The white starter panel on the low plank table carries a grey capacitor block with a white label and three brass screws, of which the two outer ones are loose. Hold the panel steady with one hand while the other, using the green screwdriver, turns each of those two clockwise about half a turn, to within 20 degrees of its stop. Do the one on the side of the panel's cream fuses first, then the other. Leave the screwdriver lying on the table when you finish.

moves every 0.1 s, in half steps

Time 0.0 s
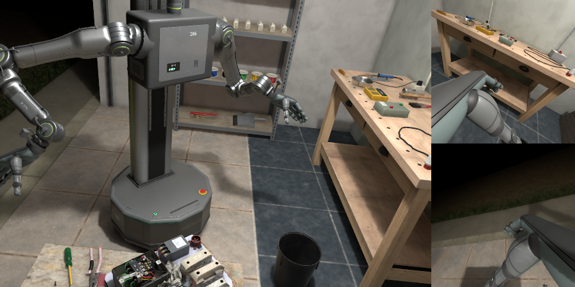C531 R343696476494566425405520525114t518487647i525624648m505625649r485625645l467623622e319615554 L624683632539561431418489445114t518513647i525376648m505376649r485375645l467377622e554685726

R500498502 L500500502
hold
Ri501500500r500488501l500497501
Ri502500500m502500500r500451492l502474508
Ri503500500r502430465l507437495
Rm502500500r503441437l509429462
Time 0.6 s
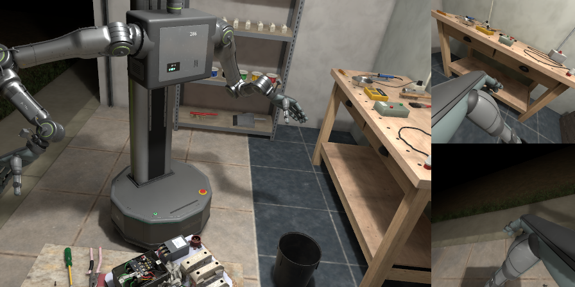C531 R343696476494566425405520525114t518487647i527624649m506625649r485590642l468606629e319615554 L624683632539561431417489445114t518513647i525376648m505376649r485375645l467377622e554685726

Rr502473445l506454446
Rm501500500r501495471l501487458
Rl500500484
Ri500499500r501501498l500502493
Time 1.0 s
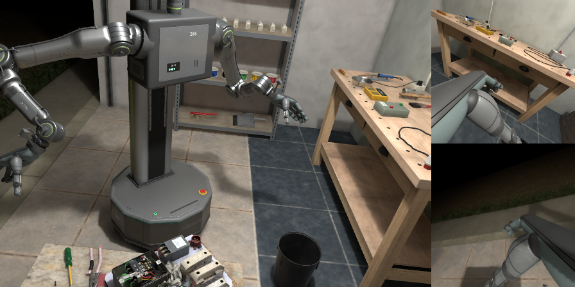C531 R343696476494566425405520525114t518487647i528624648m507625649r488547580l474545575e319615554 L624683632539561431417489445114t518513647i525376648m505376649r485375645l467377622e554685726

R502496502498502498500t500503501i500494501m500496500
R504496501493508495500t500507501i500491501m500493500
R510496500486514490500t500510501i500489500m500490500l501500499
R514498502479522485500t500511500i500490500m500490500
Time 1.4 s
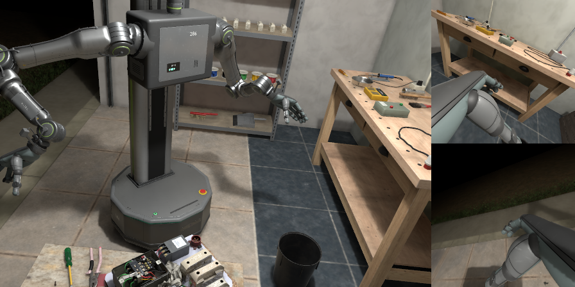C531 R344696475493564424406522526107t518492648i528616650m508619649r489548579l474547572e319616554 L624683632539561431417489445114t518513647i525376648m505376649r485375645l467377622e554685726

R520498501475526482500t500510500i500490500m500489500
R522498500472530480500t500510500i500490500m500489500
R524498500470532479500t500511500i500489500m500489500
R524498498470532479500t500511500i500489500m500489500
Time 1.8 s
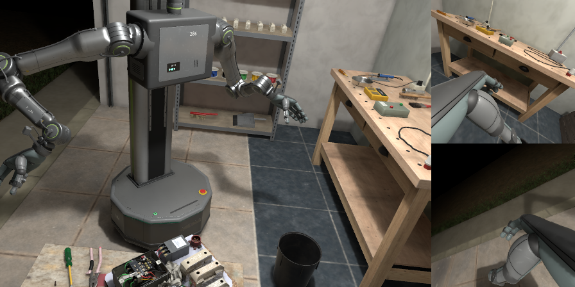C531 R347695475486553416415537537077t518507648i528600649m507604649r489548579l475546571e321624555 L624683632539561431417489445114t518513647i525376648m505376649r485375645l467377622e554685726

R526500498470532477500t500510500i500489500m500489500
R526500498470532479500t500510500i500489500m500489500
R526502498470532477500t500510500i500489500m500489500
R526502498470532479500t500509500i500495500m500489500
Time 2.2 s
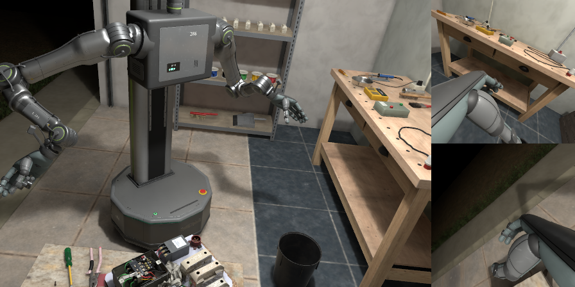C531 R350695474477541412428554544050t518520648i528586649m507589649r489548579l475546571e324634556 L624683632539561431417489445114t518513647i525376648m505376649r485375645l467377622e554685726

R526500498470532479500t500510500i500495500m500495500
R528502497470534477500t500503500m500496500
R526502498470534477500t500504500
R528502495470534477500t500503499i500498499m500497499r500500499
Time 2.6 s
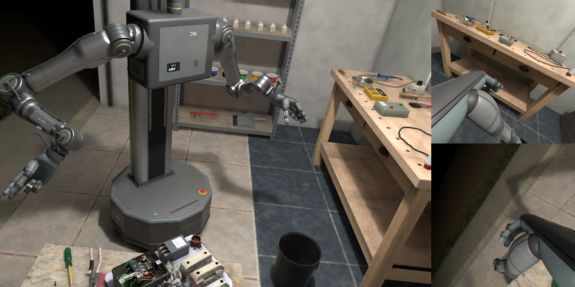C531 R354695473464529411444569545037t518527648i528582649m507582649r489548579l475546571e328643556 L624683632539561431417489445114t518513647i525376648m505376649r485375645l467377622e554685726

R528502495470532479500t500509498i500496499m500495499r500500497l500500497
R527502493470532479500t500501500i500501500m500499500r499500500l500500499
R527504493470532479500m500501501l500500501
R527504493470534479500r500500502
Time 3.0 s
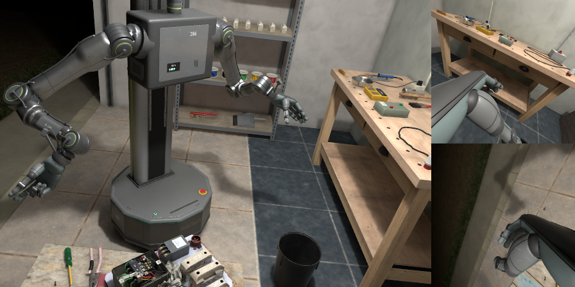C531 R357695472453521414459581542030t518532647i528580649m507580649r488548577l475546570e334651554 L624683632539561431417489445114t518513647i525376648m505376649r485375645l467377622e554685726

R528504495470534479500l500500501
R528504495470534479500
R527504493470534479500
R527506493470534477500
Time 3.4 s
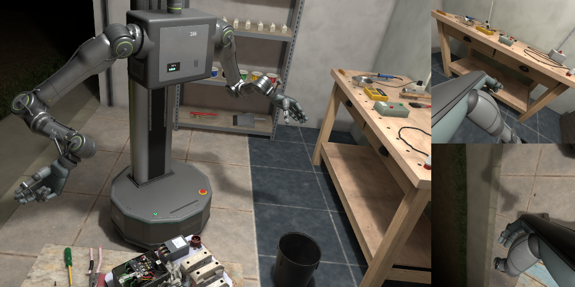C531 R362696471437513423479592533033t518530648i528582649m507581649r488548579l474546571e340659552 L624683632539561431417489445114t518513647i525376648m505376649r485375645l467377622e554685726

R527504491470532477500
R527506493470532477500
R525506494470534479500
R527506491470534479500
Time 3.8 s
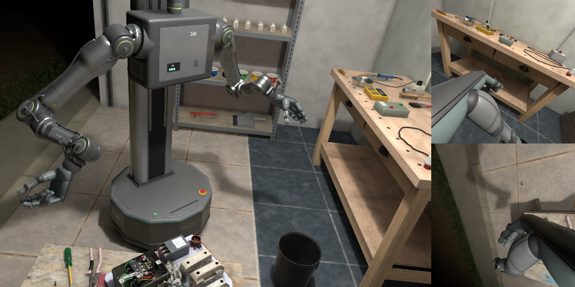C531 R365697470425510434496598518033t518530648i528582649m507581649r488548579l474546571e346664549 L624683632539561431418489445114t518513647i525376648m505376649r485375645l467377622e554685726

R527506491472534478500
R527506491472534478500
R525506492472534478500
R525506492470534479500
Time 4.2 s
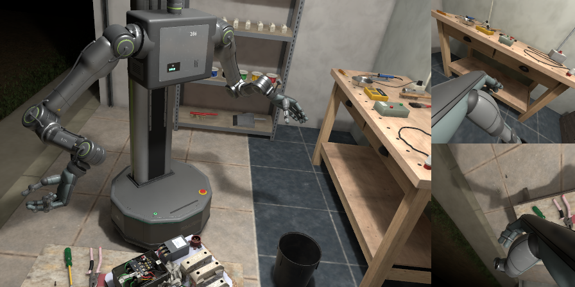C531 R369698469415510448510599502033t518530648i528582649m507581649r488548579l474546571e352667546 L624683632539561431418489445114t518513647i525376648m505376649r485375645l467377622e554685726

R525506492470534479500
R525506492470534479500
R525508492472534478500
R525508492472534478500
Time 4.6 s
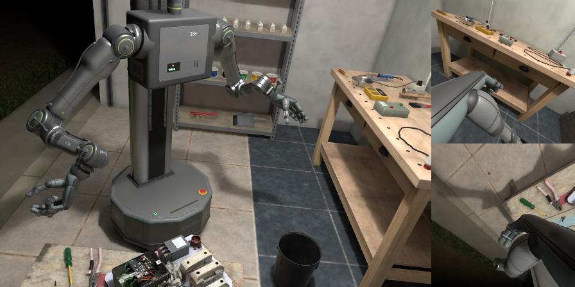C531 R373700468408513464520596483033t518530648i528582649m507581649r488548579l474546571e357670543 L624683632539561431417489445114t518513647i525376648m505376649r485375645l467377622e554685726

R523508492472534478500
R523508490472534478500
R521508490472534478500
R523508490472534478500
